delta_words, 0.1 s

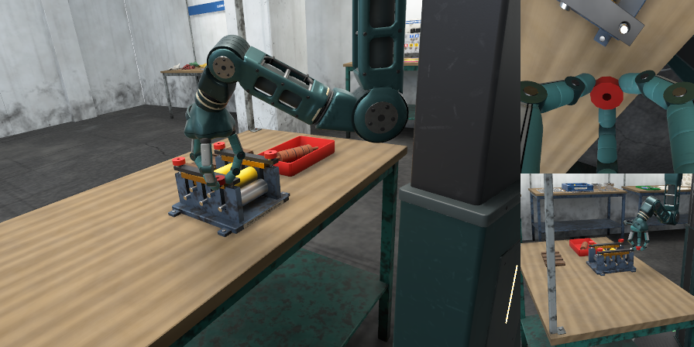R -111 270 690, 0 100 0, 79 0 -61, 26, tips 0 -22 152, 19 11 152, -18 10 152. Base. Camera 411, -3 36 93, 100 9 0

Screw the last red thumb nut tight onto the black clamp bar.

R right 17 up 18 away 42 tipaway 0 close 15t500510496i488493494m512493494 B500500500
